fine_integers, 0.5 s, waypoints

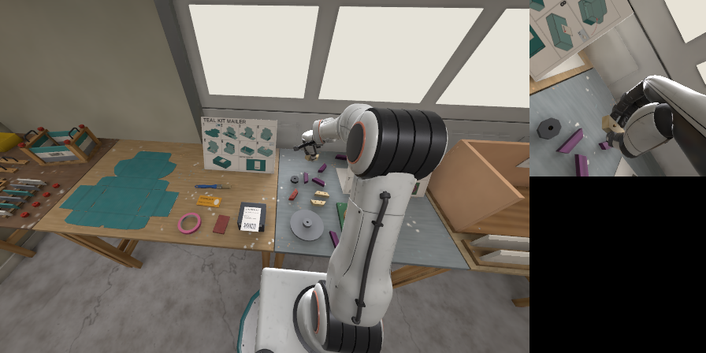R 737 -18 154, 7 -25 -96, 97 26 1, 17, tips 22 47 176, 33 85 178, 8 85 177, -14 61 79, -31 59 72. Base. Camera 20 164 799, 65 6 -76, 9 -100 0
73716,-1835,15427,17802,23122,-2295,1718,2171,4670,17605,3342,8526,17772,839,8510,17749,-1396,6055,7943,-3093,5914,7223,0,0,0

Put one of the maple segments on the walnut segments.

67703,-7095,18962,23665,17787,-3339,274,2269,5881,17270,3260,7948,17579,812,7925,17526,-1413,6086,7885,-2995,5853,7293,3,-1,2
